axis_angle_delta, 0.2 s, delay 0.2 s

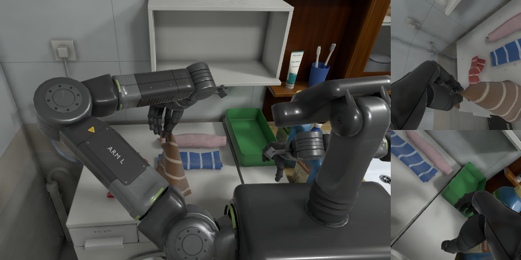R 411 -70 123, 8 2 -100, 98 19 8, 75, tips 15 2 124, 21 92 125, 4 92 125, -13 92 121, -28 94 107. L 398 282 288, -15 26 -95, -88 -48 1, 0, tips 13 -36 125, 22 -51 126, 4 -50 126, -12 -47 122, -28 -49 110. Base. Camera -301 249 786, 81 -7 -58, -6 -100 3

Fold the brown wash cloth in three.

right position: 0.0 0.0 0.0; gripper: 7.6; thumb: -0.1 -0.1 0.0; index: 0.0 0.0 0.0; middle: 0.0 0.0 0.0; ring: 0.0 0.0 0.0; little: 0.0 0.0 0.0
left position: 3.1 -3.1 -2.3; rotation: -0.64 -0.74 -0.22 0.3; thumb: 0.6 -3.0 -1.2; index: -0.3 1.6 -0.7; middle: 0.1 0.9 -0.5; ring: 0.0 -0.1 0.0; little: 0.0 -0.1 0.0
base: 0.0 0.0 0.0
